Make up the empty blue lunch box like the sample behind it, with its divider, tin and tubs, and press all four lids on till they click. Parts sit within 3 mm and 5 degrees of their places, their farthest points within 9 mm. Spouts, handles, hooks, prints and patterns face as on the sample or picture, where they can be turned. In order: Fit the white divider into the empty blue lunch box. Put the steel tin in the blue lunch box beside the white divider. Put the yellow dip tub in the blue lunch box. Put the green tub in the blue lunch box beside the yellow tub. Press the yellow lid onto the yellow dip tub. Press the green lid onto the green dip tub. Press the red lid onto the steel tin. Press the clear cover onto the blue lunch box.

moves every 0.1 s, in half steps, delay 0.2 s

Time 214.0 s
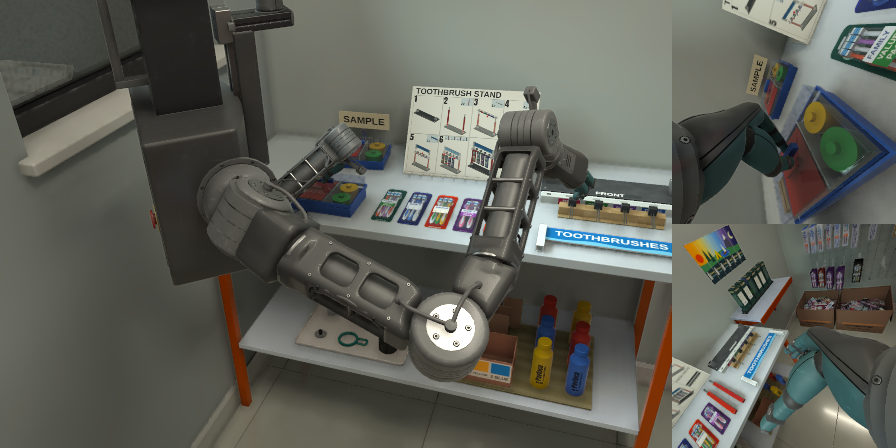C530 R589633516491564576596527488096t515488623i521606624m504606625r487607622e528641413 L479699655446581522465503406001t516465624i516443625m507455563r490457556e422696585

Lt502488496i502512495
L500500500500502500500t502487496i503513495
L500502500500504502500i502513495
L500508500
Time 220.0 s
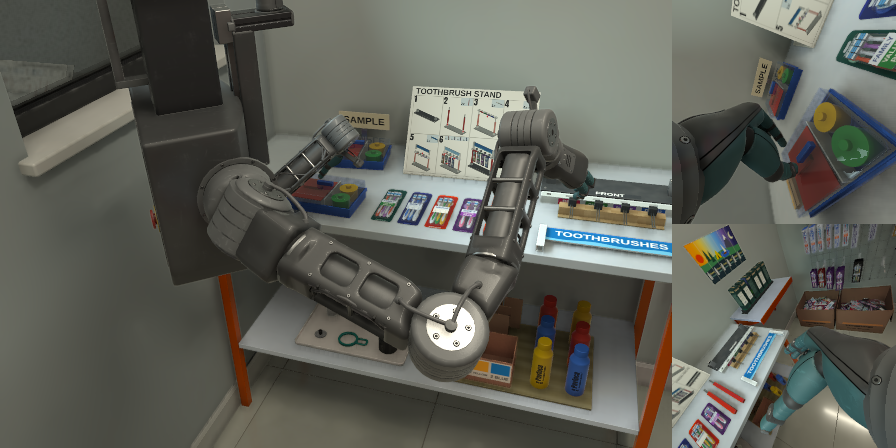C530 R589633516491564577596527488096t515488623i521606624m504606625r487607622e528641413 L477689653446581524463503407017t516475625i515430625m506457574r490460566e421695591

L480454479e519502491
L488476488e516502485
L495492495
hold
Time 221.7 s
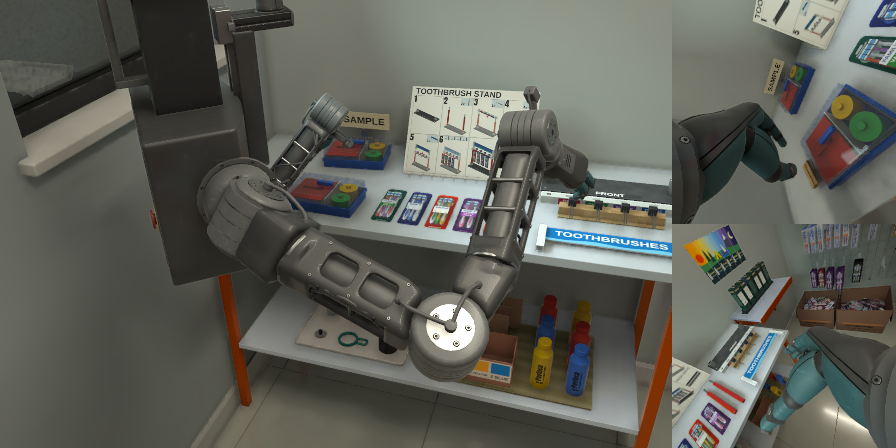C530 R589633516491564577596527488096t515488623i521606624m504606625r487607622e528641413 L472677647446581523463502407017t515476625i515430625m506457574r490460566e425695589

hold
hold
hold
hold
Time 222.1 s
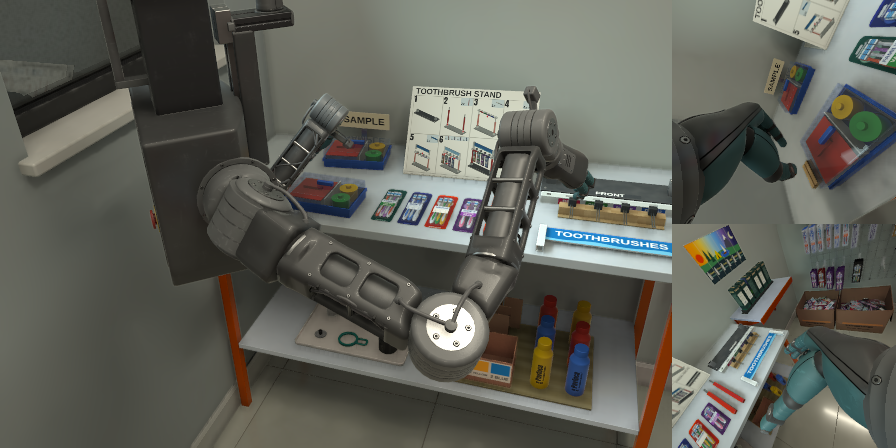C530 R589633516491564577596527488096t515488623i521606624m504606625r487607622e528641413 L472677647446581523463502407017t515476625i515430625m506457574r490460566e425695589

done
